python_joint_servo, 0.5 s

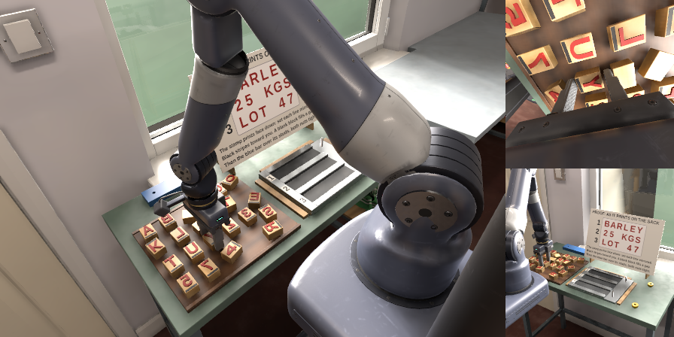R joints -25 52 103 0 25 -67, 412 162 31, 1 0 -100, 100 2 1, 48. Torso joints 507. Base. Camera -56 364 621, 63 -46 -63, -64 -77 -8
arm.servo_j([-0.430, 0.903, 1.793, 0.000, 0.437, -1.165])
arm.gripper.move(0.048)
torso.move(0.507)
base.move(0.000, 0.000, 0.000)

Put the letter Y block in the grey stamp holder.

arm.servo_j([-0.430, 0.908, 1.791, -0.001, 0.436, -1.164])
arm.gripper.move(0.029)
